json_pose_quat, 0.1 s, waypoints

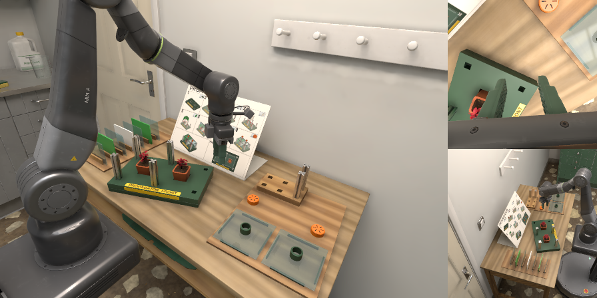R 477 -150 169, 0 1 -100, -57 -82 0, 42. Base. Camera -89 -568 600, 71 50 -50, 60 -80 4
{"arm": {"position": [0.477, -0.150, 0.169], "rotation": [0.003, -0.954, 0.299, 0.002], "gripper": 0.042}, "base": [0.000, 0.000, 0.000]}

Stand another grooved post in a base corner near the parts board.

{"arm": {"position": [0.529, -0.229, 0.166], "rotation": [-0.001, -0.983, 0.185, 0.000]}}
